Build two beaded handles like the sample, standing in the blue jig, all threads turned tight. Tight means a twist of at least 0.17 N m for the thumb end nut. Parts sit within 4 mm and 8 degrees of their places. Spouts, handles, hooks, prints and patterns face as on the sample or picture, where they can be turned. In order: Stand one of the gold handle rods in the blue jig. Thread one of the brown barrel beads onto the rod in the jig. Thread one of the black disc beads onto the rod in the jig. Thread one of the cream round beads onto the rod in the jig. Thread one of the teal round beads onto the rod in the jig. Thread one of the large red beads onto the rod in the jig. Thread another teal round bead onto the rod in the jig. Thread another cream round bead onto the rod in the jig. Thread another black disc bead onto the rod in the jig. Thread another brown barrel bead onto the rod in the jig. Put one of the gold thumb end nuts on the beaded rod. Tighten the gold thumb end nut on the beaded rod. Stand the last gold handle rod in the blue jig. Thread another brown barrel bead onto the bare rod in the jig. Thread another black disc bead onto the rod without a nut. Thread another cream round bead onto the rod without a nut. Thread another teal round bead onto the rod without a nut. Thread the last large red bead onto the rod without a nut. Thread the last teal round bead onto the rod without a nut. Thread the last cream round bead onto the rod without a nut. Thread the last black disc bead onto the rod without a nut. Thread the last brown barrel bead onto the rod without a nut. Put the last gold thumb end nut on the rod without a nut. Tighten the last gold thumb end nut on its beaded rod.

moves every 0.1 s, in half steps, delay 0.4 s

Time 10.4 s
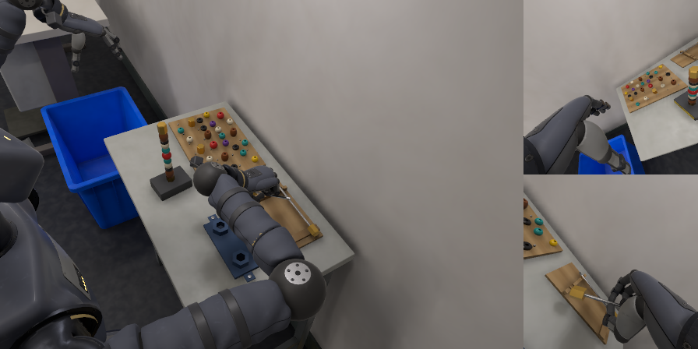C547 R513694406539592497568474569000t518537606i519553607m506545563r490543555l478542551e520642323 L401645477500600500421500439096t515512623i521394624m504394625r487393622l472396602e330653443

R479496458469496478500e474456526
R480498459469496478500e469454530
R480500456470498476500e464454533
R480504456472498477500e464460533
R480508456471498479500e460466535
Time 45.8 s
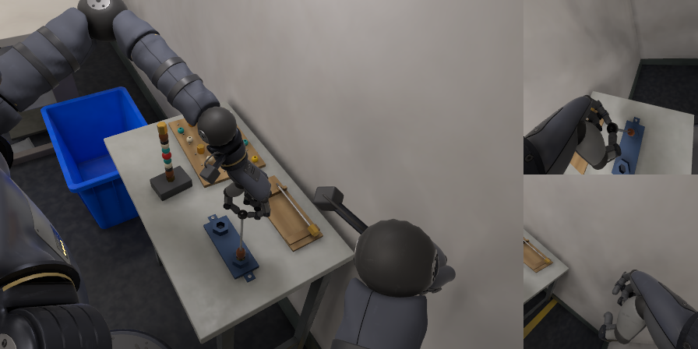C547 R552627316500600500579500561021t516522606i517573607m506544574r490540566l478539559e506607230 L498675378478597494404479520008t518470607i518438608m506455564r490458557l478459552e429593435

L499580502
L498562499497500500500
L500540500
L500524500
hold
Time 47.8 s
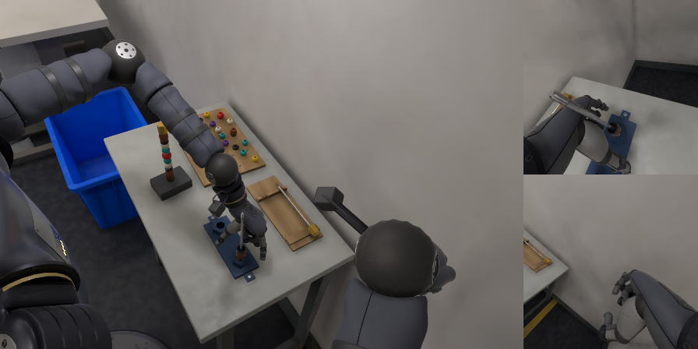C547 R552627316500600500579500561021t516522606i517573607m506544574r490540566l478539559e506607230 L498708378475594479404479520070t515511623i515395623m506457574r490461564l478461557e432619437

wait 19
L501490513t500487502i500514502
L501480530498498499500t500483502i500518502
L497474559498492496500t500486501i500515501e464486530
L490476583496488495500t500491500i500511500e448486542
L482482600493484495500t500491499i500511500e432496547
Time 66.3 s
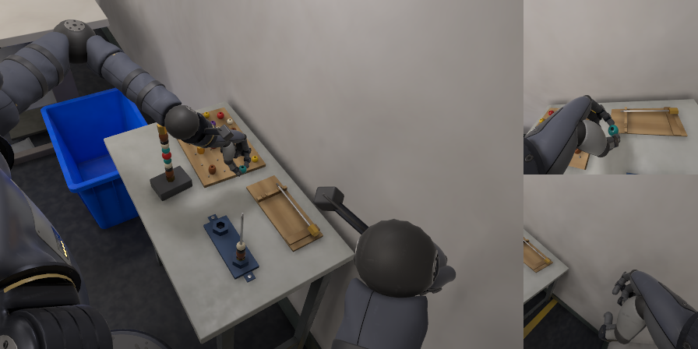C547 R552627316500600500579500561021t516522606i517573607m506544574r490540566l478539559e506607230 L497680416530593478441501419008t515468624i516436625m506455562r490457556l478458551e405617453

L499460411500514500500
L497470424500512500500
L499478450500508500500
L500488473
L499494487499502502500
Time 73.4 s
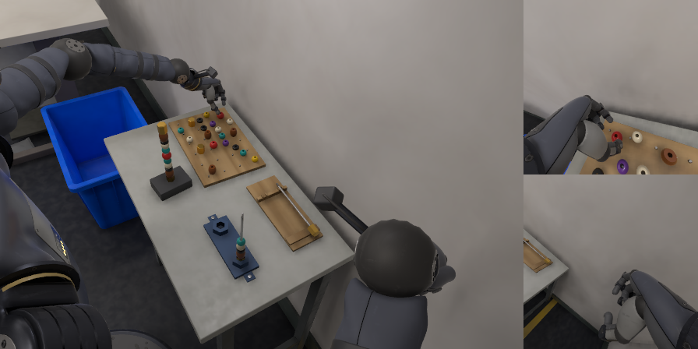C547 R552627316500600500579500561021t516522606i517573607m506544574r490540566l478539559e506607230 L477710517535593487465500406021t516478624i515428625m506457574r490460566l479460559e396631454

hold
L500502500
hold
hold
Lt500496500i500503500
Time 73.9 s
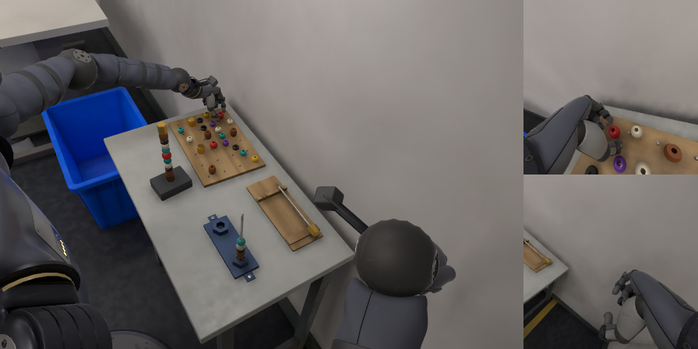C547 R552627316500600500579500561021t516522606i517573607m506544574r490540566l478539559e506607230 L477716517535593487466500406021t516478624i515428625m506457574r490460566l479460559e398636453

Lt500495500i500504500
Li500504500
Lt499496500i499504500
Lt499496500i499504500
Lt500496500i500505500
Lt500499500i500501500
Lt500496499i501505499m500500499r500500499
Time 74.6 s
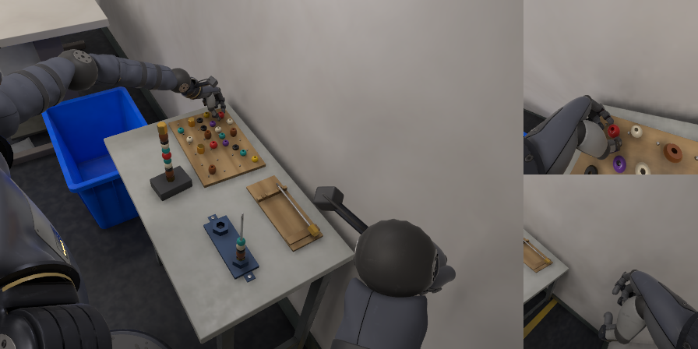C547 R552627316500600500579500561021t516522606i517573607m506544574r490540566l478539559e506607230 L477716517535593487466500406014t515473624i515432625m506457574r490460566l479460559e398636453

Lt501491497i502509497m500500497r500500497l500500497
hold
L500498500t501491498i501509498m500500497r500500497
L500484497m500500497r500500497l501500498
L501466491500502500500m500500497r500500497l501499498
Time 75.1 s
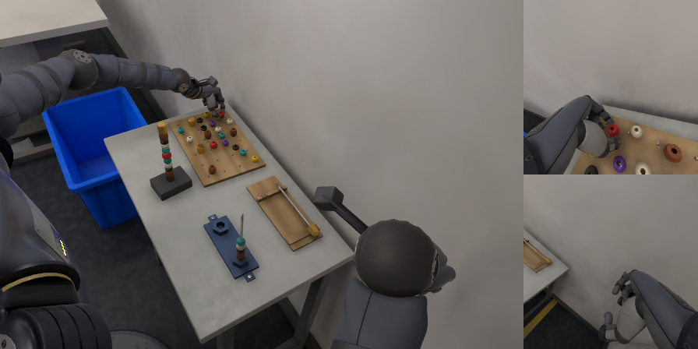C547 R552627316500600500579500561021t516522606i517573607m506544574r490540566l478539559e506607230 L477716517535593487466500406011t515471624i515435625m507456573r490460565l479460558e398636453

L506452465500506500500m500500497r500500497l501499498
L509450433498512499500m500500497r500500497l500500498
L511458409497516498500
L513466399494516498500m500500497r500499498l500500498
L515470396494516498500
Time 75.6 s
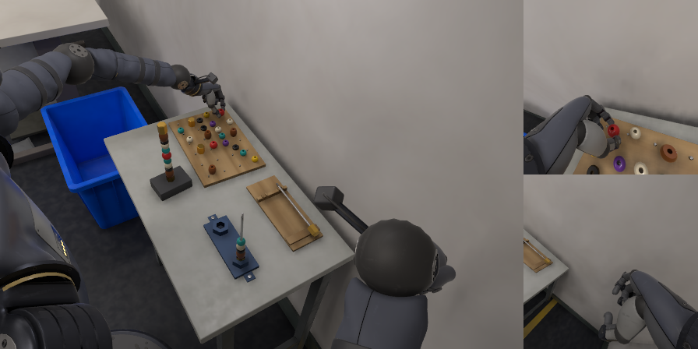C547 R552627316500600500579500561021t516522606i517573607m506544574r490540566l478539559e506607230 L478710513535593487464500407010t515471624i515435625m507456568r490460560l479460554e394629455

L515472396496516499500
L515472396496518499500m500499498r499499499l500499499
L515470396497516498500
L515470396497516498500
L515470396496514499500r500499499
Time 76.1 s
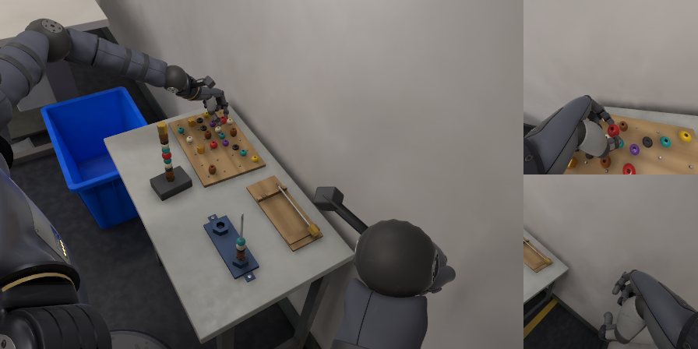C547 R552627316500600500579500561021t516522606i517573607m506544574r490540566l478539559e506607230 L481700487534592479451498413010t515471624i515435625m507456565r491459558l479460552e383620457

L515468396496514499500e504488501
L514470397498512499500e512488501
L514468397500510500500
L514466397500510500500
L514464397500510500500
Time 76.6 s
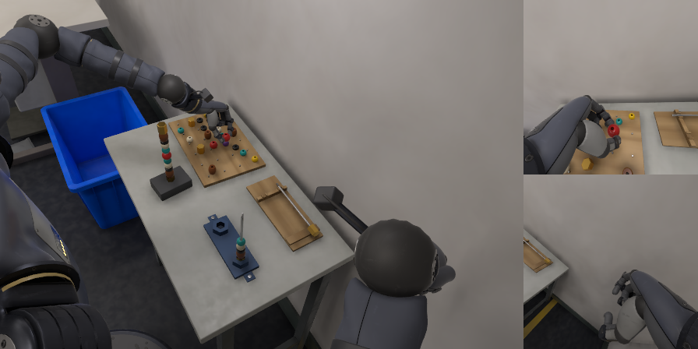C547 R552627316500600500579500561021t516522606i517573607m506544574r490540566l478539559e506607230 L485693461532591472441497420011t515471624i515435625m507455563r490458557l478459551e380619458

L516464398502508501500e540488496
L517464397502506501500e552482493
L515464396502506501500e556482491
L514464397502506501500e561482487
L514462397503506500500
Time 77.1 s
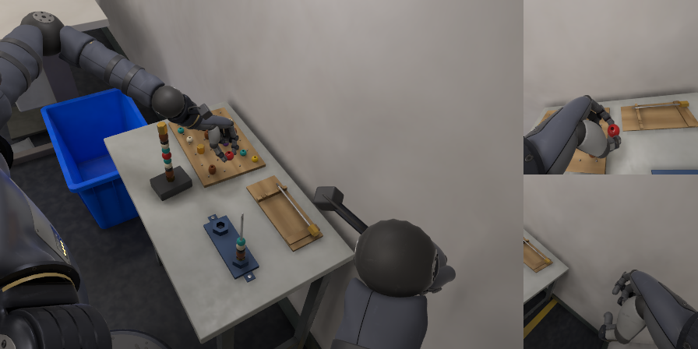C547 R552627316500600500579500561021t516522606i517573607m506544574r490540566l478539559e505607230 L489683431529591470433497426011t515471624i515435625m507455563r490458556l478459551e387616457

L514462397504506501500
L513464399503506502500e579478468
L515462400503506502500e580474464
L513466406e574476462
L508474430502504501500
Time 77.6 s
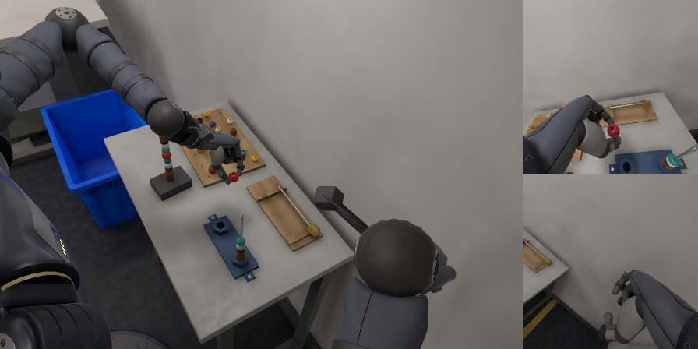C547 R552627316500600500579500561021t516522606i517573607m506544574r490540566l478539559e505607230 L492674406528592471430499429011t515471624i515435625m507455563r490458556l478459551e400612454

L506484457
L504490481
L500498493
hold
hold
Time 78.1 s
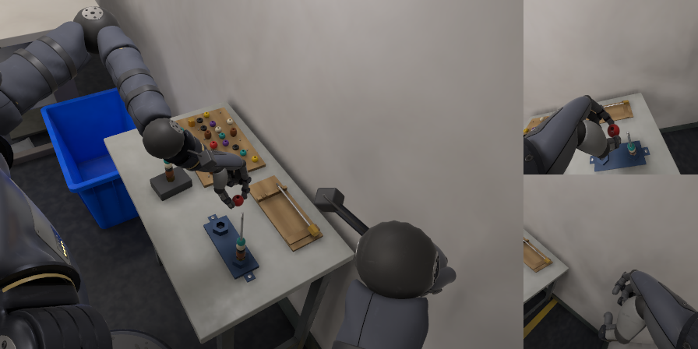C547 R552627316500600500579500561021t516522606i517573607m506544574r490540566l478539559e505607230 L495665383525593473427500432011t515471624i515435625m507455563r490458556l478459551e419606445

hold
L503500492501500498500
L508500486
L510500483502500501500
L512502484
L507504490
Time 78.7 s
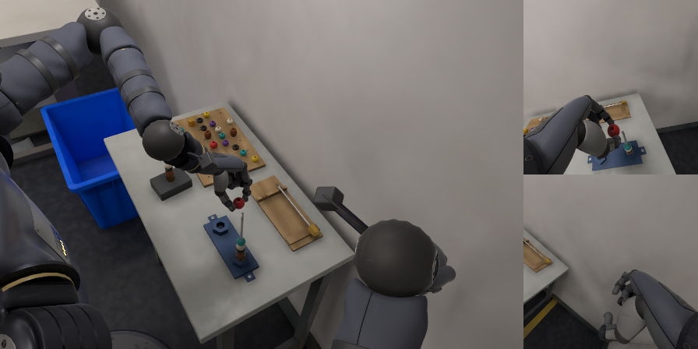C547 R552627316500600500579500561021t516522606i517573607m506544574r490540566l478539559e505607230 L496665381525593472427500432011t515471624i515435625m507455563r490458556l478459551e422606443

L501508498
L499512502
L499516502
L500532500e505512496
L500552500
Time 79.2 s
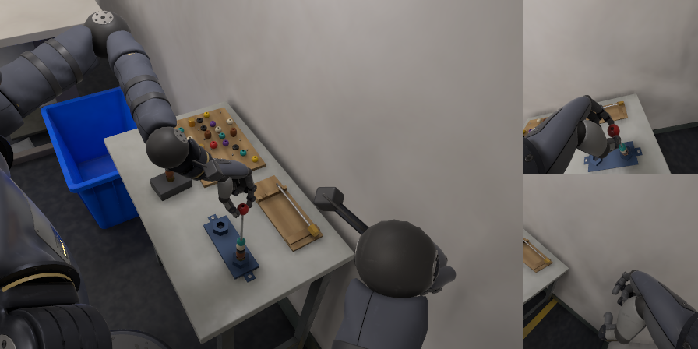C547 R552627316500600500579500561021t516522606i517573607m506544574r490540566l478539559e506607230 L498666377525593473427500432011t515471624i515435625m507455563r490458556l478459551e426606441

L500572500
L500582500
Re502500501 L499578502e509548494
L497564500e509534491
L498542499e502526497
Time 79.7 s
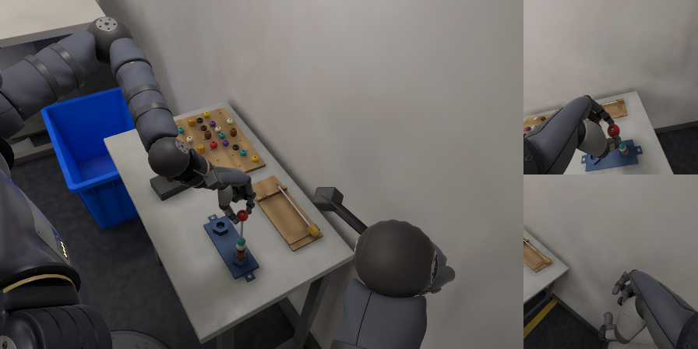C547 R552627316500600500579500561021t516522606i517573607m506544574r490540566l478539559e506608230 L498675377525593473427500432011t515471624i515435625m507455563r490458556l478459551e427613440

L498524499e503516495
L500510500e501508498
hold
hold
hold
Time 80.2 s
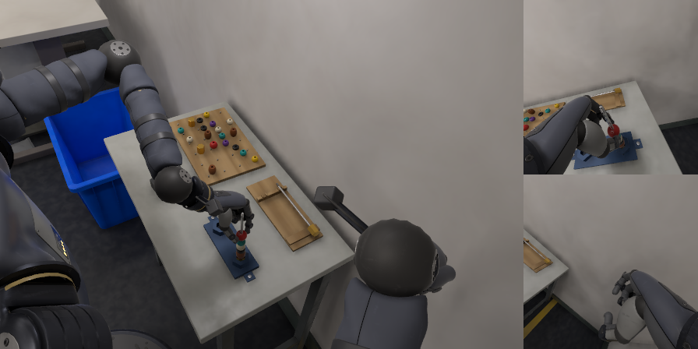C547 R552627316500600500579500561021t516522606i517573607m506544574r490540566l478539559e506607230 L498691377525593473427500432011t515471624i515435625m507455563r490458556l478459551e429622439

Lt501493498i501506498r500499499
L500500500501502498500t500498500i500502500r500499500
Lt500501500i500499500r500501500
L498500503500500500500t500502500i500498500r500501500
L492492511t500503500i500497500
L485480524500500503500t500504500i500496500
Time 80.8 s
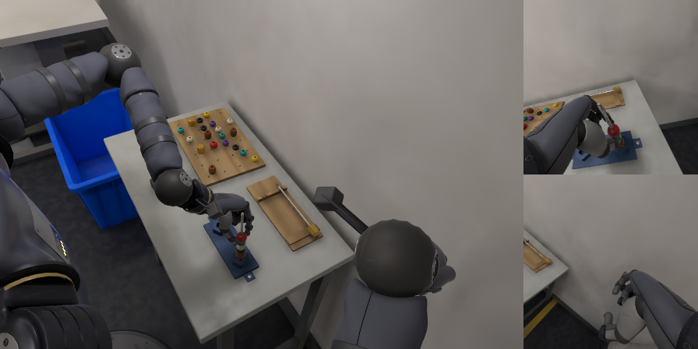C547 R552627316500600500579500561021t516522606i517573607m506544574r490540566l478539559e506607230 L498692377525593473427500432011t516471624i515435625m507455563r490457556l478459551e429623439

L485476556498502506500i500498500m500501503r500501502l500501501
Re500500500 L486478586496506509500i500499500m500500506r500501504l501503503e431460544
L493486606496508512500t499501500m500500506l500502505e424456544
L503496610495508514500m499500506r500500506e435462532
L505502609495508514500m500500502l500500503e443472525
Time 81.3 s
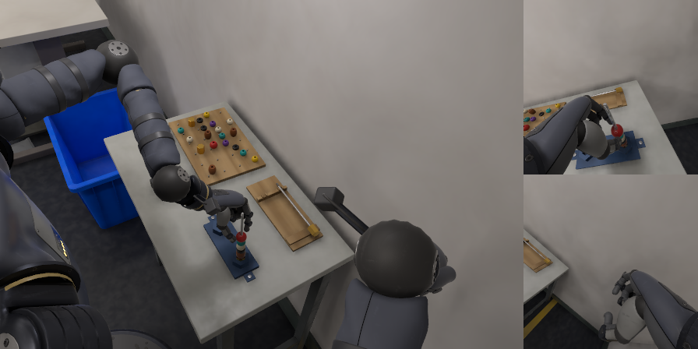C547 R552627316500600500579500561021t516522606i517573607m506544574r490540566l478539559e506607230 L496690381524593474426500433017t516475625i515430626m507455563r490458556l478459551e423620444

L507504611496510512500m500500502r500500504e453478518
L505508609499510509500m500500502l501500502e461484514
L505514609501510506500r500500502e467494511
L504520608504510501500m500500502l500500502e477504508
L505528607505510496500m500500502e480514508
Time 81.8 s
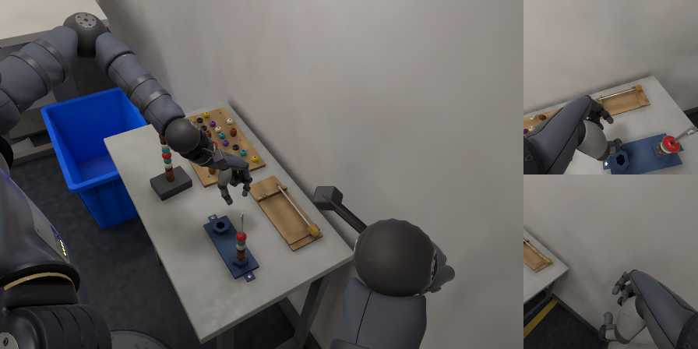C547 R552627316500600500579500561021t516522606i517573607m506544574r490540566l478539559e506608230 L495688406512594469423489437019t515476625i515430626m506456571r490459563l478461556e409612451

L505532604506512495500e487518505
L505534604507512493500
L505534604509512491500
L503534603507512490500
L504536601507510490500
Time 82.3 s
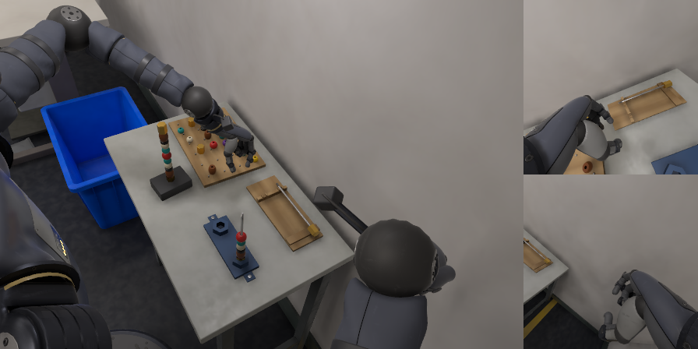C547 R552627316500600500579500561021t516522606i517573607m506544574r490540566l478539559e506607230 L497693438507595469417488446019t515476625i515430626m506456574r490459566l478461559e400612454

L504536594507510493500
L502534563506508495500
L501530530
L500518510
hold
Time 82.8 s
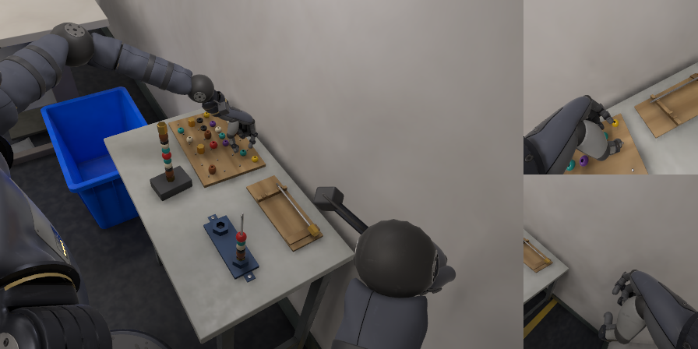C547 R552627316500600500579500561021t516522606i517573607m506544574r490540566l478539559e506608230 L498703466511596474411497454019t515477625i515430626m506456574r490459566l478461559e400626454

hold
hold
L500500500
hold
hold
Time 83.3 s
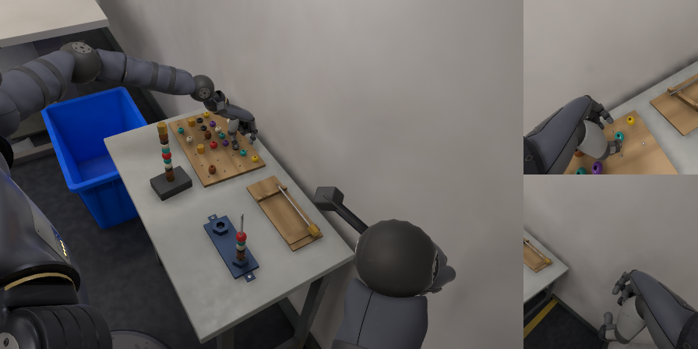C547 R552627316500600500579500561021t516522606i517573607m506544574r490540566l478539559e506607230 L499708473512596475410500456019t515476625i515430626m506456574r490459566l478461559e400631453

L500512497
L500524497
L501532498
L500534500
L499528502
L499518502
